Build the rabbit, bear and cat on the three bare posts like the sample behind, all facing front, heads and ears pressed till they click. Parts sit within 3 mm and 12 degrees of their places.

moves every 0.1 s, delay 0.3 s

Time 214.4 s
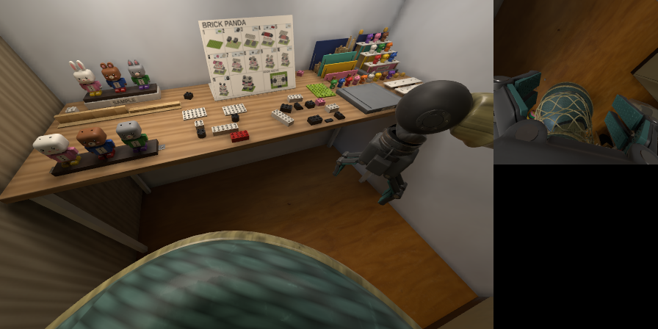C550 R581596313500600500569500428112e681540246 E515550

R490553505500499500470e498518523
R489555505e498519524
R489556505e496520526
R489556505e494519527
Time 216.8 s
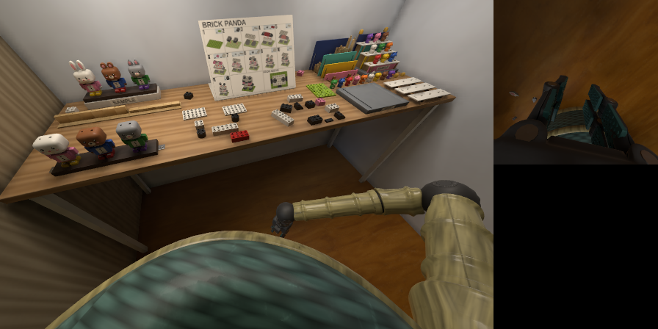C550 R543728322500600499573499431040e647611308 E515550

R450528495e456534514
R449526495500499501500e454533512
R449526494e453531509
R450525494501499500500e453530507
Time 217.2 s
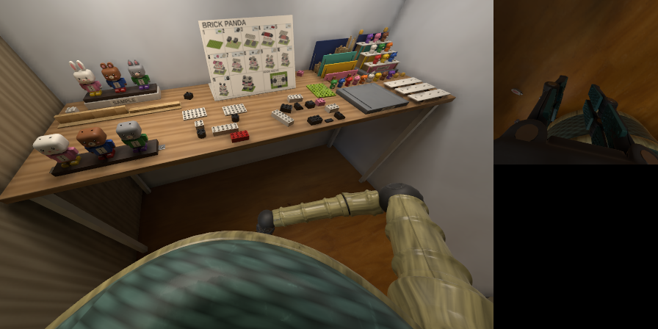C550 R523743320501600500573499432040e628627316 E515550

R451525494e453529504
R455523495e457526502
R466517497e468518500
R478510498e480511499
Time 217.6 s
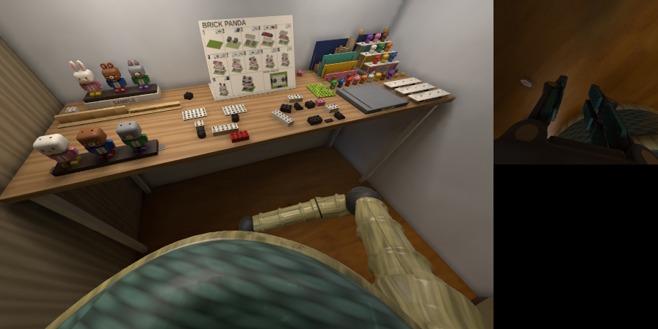C550 R501755318501600500574499433040e608641321 E515550

R490505499
hold
hold
hold
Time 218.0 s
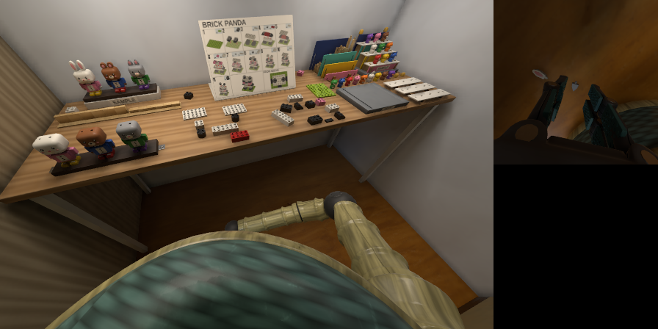C550 R487762316501600500574499433040e593649321 E515550

hold
R499506498500500500496
R498515495
R496528490e491517490
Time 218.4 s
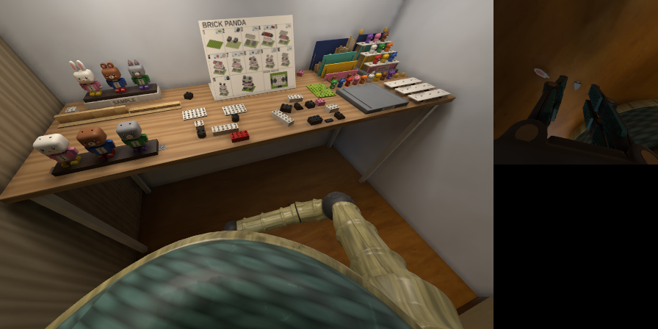C550 R485763316500600500574500433040e592650321 E515550

R494536488e488523486
R495537489e487521486
R496531492e488516488
R498522495e493511492
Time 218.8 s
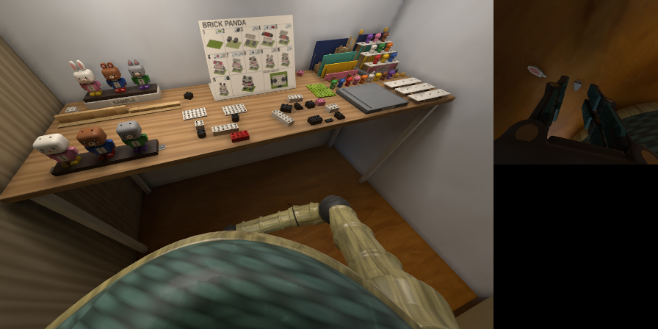C550 R484769314501600500574500433036e590653319 E515550

R500512498500500501472e497506496
R500505500e500502498
R500501500500500500500
R500500500
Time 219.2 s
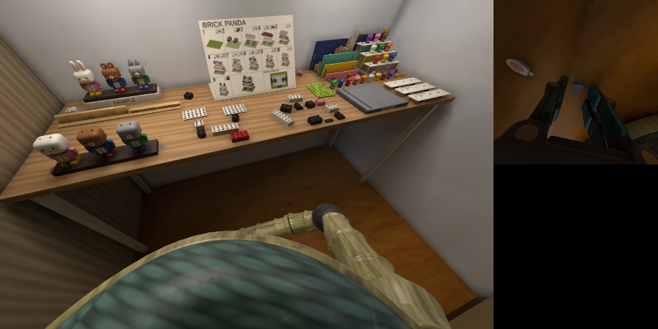C550 R483783310501600500574500433036e584661314 E515550

hold
hold
R500498500
R500491500
R500481500e507492505
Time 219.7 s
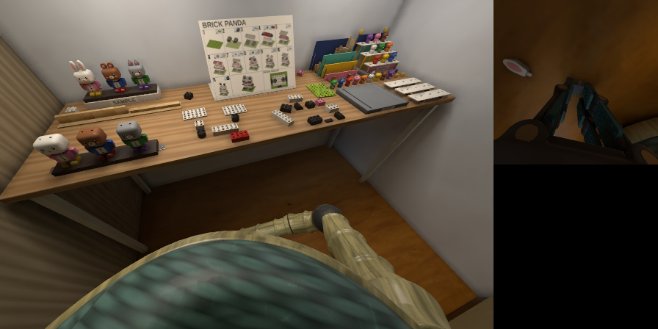C550 R483784310500600500574500433018e584661313 E515550

R503464500e515484510
R507448501e521475515
R512438503e527468517
R517435503e530465516
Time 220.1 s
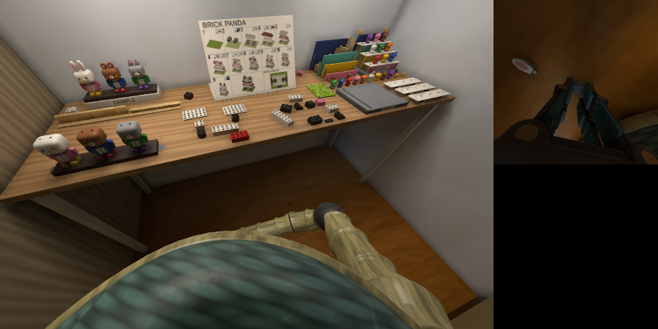C550 R483780310500600500574500433018e586659315 E515550

R521435503e532463514
R522434503e531461513
R520434503e528460512
R518434503e525460510
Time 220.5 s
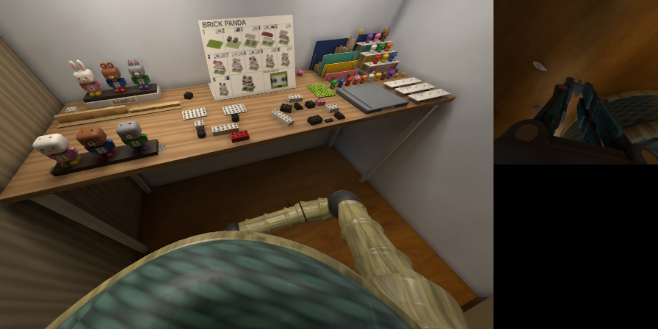C550 R488755311500600500574501433018e597647321 E515550

R514433503e521460510
R510432502e517461510
R505431501500503499500e512464510
R502431501500508499500e508465510
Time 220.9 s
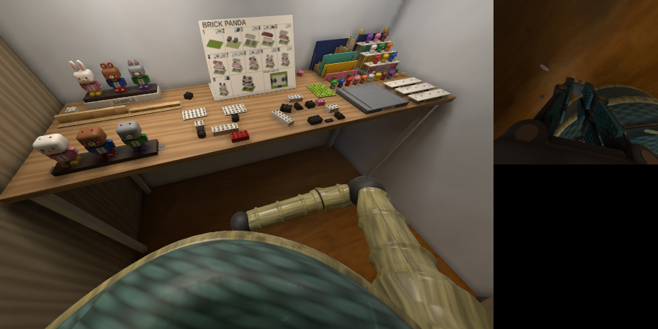C550 R496726312500600500574501433018e610630326 E515550

R499431500499513499500e504469509
R496431499499517500500e501473508
R494432499500521500500e498474509
R494432500500523500500e495472510
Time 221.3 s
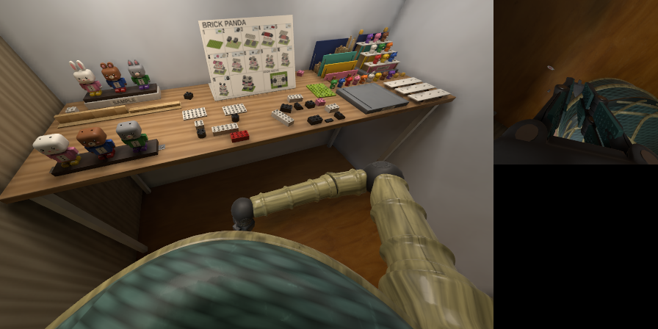C550 R499693313500600501568501427018e616614330 E515550

R493431500499524499500e493472511
R493431499499524499500e491471511
R493431500500524500500e491465511
R494431500500524500500e489463510
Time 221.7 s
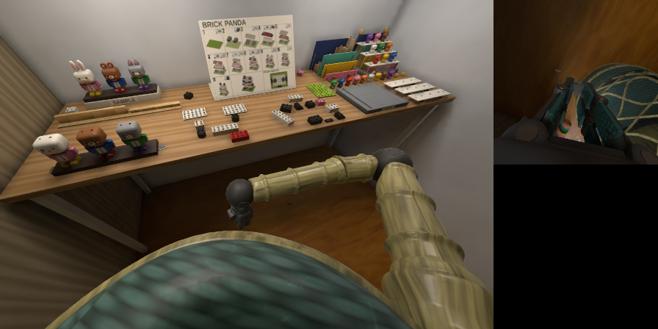C550 R497663313500600501543501410018e616602333 E515550

R494431499500525500500e488461509
R493431499500525500500e487455508
R493431500499524500500
R493432500499524500500e490453504
